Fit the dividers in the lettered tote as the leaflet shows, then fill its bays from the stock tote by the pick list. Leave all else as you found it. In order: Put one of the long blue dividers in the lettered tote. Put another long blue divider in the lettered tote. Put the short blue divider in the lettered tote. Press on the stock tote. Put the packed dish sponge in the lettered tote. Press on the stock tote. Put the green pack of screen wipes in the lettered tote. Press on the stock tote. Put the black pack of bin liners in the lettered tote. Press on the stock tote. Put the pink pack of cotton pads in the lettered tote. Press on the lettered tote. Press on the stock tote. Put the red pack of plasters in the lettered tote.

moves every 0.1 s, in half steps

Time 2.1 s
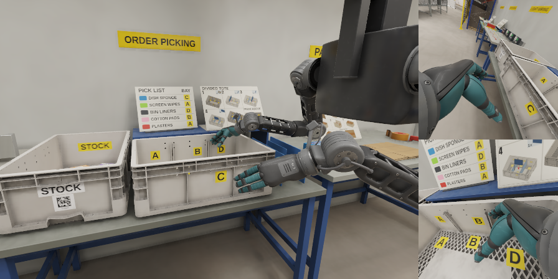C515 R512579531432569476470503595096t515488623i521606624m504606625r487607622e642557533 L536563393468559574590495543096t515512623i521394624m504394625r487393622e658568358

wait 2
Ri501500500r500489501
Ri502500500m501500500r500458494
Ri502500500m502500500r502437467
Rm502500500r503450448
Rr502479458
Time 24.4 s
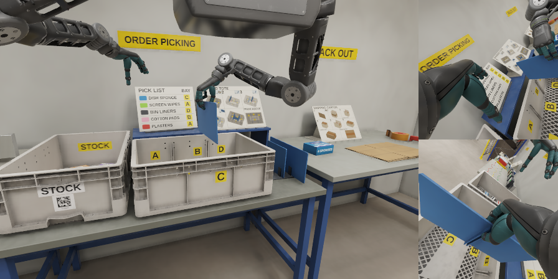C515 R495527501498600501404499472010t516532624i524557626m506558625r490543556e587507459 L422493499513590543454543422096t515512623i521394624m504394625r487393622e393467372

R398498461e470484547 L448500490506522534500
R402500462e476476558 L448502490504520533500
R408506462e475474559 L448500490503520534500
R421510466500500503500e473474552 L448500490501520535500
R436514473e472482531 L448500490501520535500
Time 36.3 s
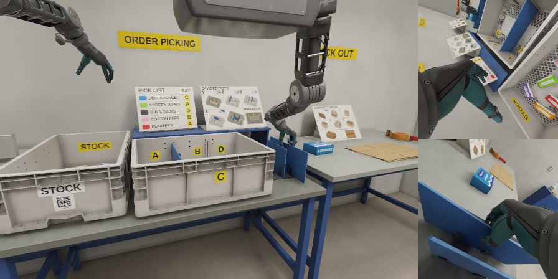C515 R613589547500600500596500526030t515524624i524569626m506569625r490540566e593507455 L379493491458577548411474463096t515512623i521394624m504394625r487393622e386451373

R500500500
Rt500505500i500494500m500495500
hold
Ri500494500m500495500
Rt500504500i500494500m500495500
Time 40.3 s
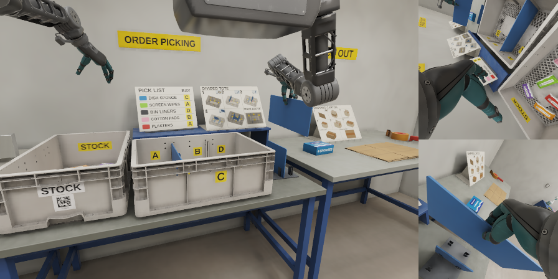C515 R608526545500600500591500541005t516535624i523551624m506559625r490543555e601506450 L379493491458577548411474463096t515512623i521394624m504394625r487393622e386451373

R465500485501466501500
R462500482500462500500e524500462
R459498482500460500500e527496465
R459498482500460500500
R459498482500462500500
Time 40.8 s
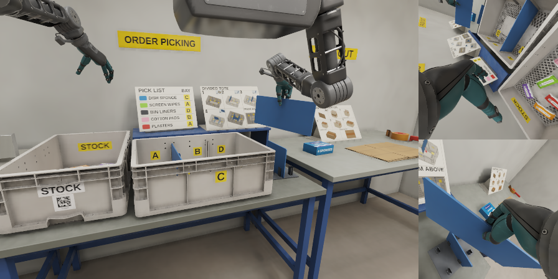C515 R597526540500600501572499570005t515535624i523551624m506559625r490543555e607506440 L379493491458577548411474463096t515512623i521394624m504394625r487393622e386451373

R459498482501462501500
R459498482501462501500
R459500482500460500500
R459500482500460500500
R459498482501462499500
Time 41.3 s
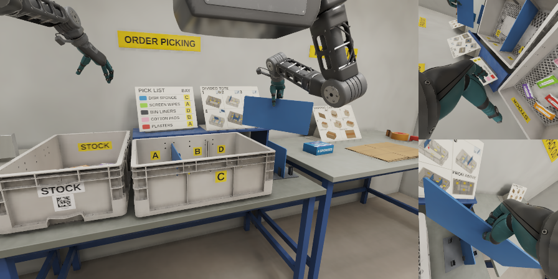C515 R586526535500600502543499590005t515535624i523551624m506559625r490543555e612504433 L379493491458577548411474463096t515512623i521394624m504394625r487393622e386451373

R459498482501462499500e532484484
R459498482500460500500
R460498483500460500500
R459500482500462500500
R459498482500462500500
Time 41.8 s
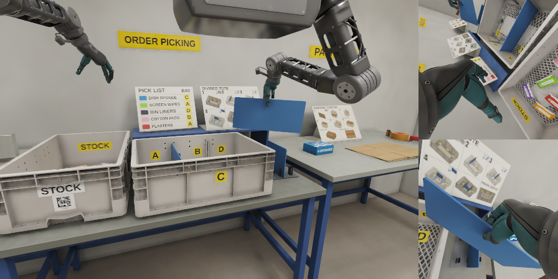C515 R577526531500600502512498599005t515535624i523551624m506559625r490543555e620500429 L379493491458577548411474463096t515512623i521394624m504394625r487393622e386451373

R459498482500460500500
R460498483500460500500
R459500482500462500500
R459498482500462500500
R459498482501460499500
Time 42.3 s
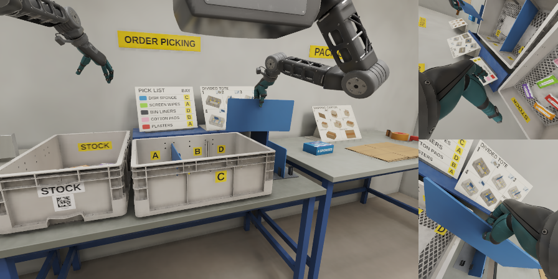C515 R566526526500600503477497597005t515535624i523551624m506559625r490543555e627496430 L379493491458577548411474463096t515512623i521394624m504394625r487393622e386451373

R459498482501460499500
R459498482500462500500
R459498482500462500500
R460498483501460499500
R462500482501460499500
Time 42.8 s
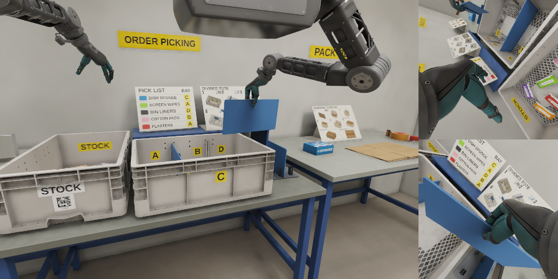C515 R554526520500600504441497581005t515535624i523551624m506559625r490543555e632492436 L379493491458577548411474463096t515512623i521394624m504394625r487393622e386451373

R460500483500462500500
R459498482500462500500
R459498482501460499500
R459498482501460499500
R459498482499462499500
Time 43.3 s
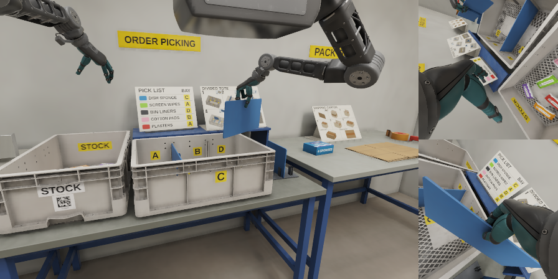C515 R543526515500600505416497555005t515535624i523551624m506559625r490543555e635488445 L379493491458577548411474463096t515512623i521394624m504394625r487393622e386451373

R459498482499462499500
R459498482501462499500
R459498482501460499500
R459500482500460497500
R460498483500462497500
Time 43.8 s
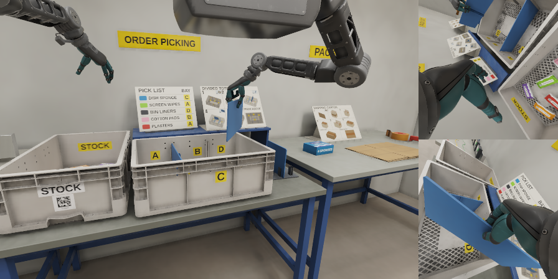C515 R532526511500600506402499522005t515535624i523551624m506559625r490543555e632488455 L379493491458577548411474463096t515512623i521394624m504394625r487393622e386451373

R459498482500462500500
R459498482500462500500
R459500482500460497500
R459500482500460497500
R459502482501462499500
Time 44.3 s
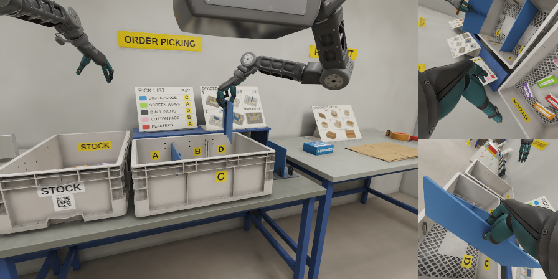C515 R522526506500600506401500490005t515535624i523551624m506559625r490543555e623490465 L379493491458577548411474463096t515512623i521394624m504394625r487393622e386451373

R462506482501464499500
R465510485500468497500
R470512487500474497500
R479514490500480500500
R486514492500486500500
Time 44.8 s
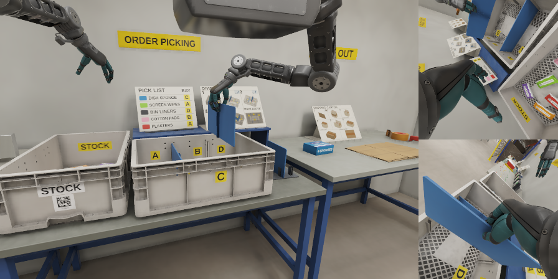C515 R514530502499600507407502462005t515535624i523551624m506559625r490543555e615493471 L379493491458577548411474463096t515512623i521394624m504394625r487393622e386451373

R492510497500492500500
R494506500
hold
hold
R500498500501500499500
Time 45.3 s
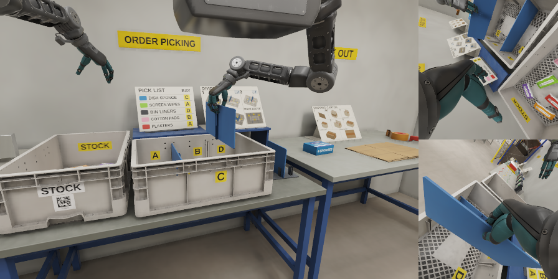C515 R513531502499600507408502460005t515535624i523551624m506559625r490543555e613493471 L379493491458577548411474463096t515512623i521394624m504394625r487393622e386451373

hold
hold
R501508501500502503500
R503518503500504503500
R503534500499504501500
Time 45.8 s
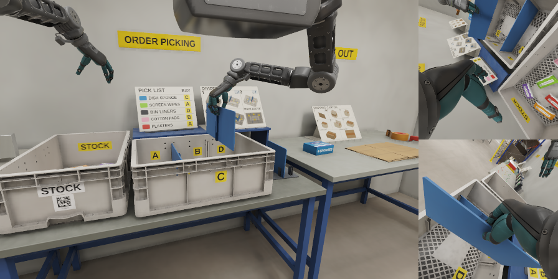C515 R513534502499600507408501462005t515535624i523551624m506559625r490543555e614493470 L379493491458577548411474463096t515512623i521394624m504394625r487393622e386451373

R500542500
R499548499
R499548499
R500548500
R500546500
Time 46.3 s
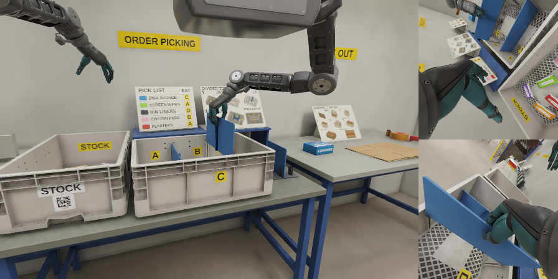C515 R513547502498600506407501462005t515535624i523551624m506559625r490543555e613496468 L379493491458577548411474463096t515512623i521394624m504394625r487393622e386451373

R500528500
R500510500
hold
Rt498512496i499496498
hold
